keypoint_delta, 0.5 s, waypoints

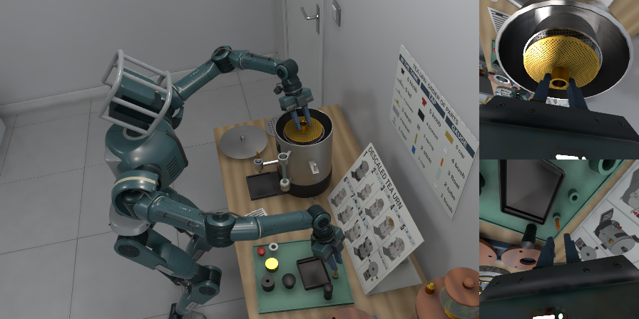R 162 1340 799, 26 94 -22, 64 0 77, 20. L 102 1137 1257, 22 90 -39, 88 -1 48, 33. Base. Camera 1432, -8 71 69, 99 11 0

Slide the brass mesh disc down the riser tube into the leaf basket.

L500513500490500495509499505 B500500500
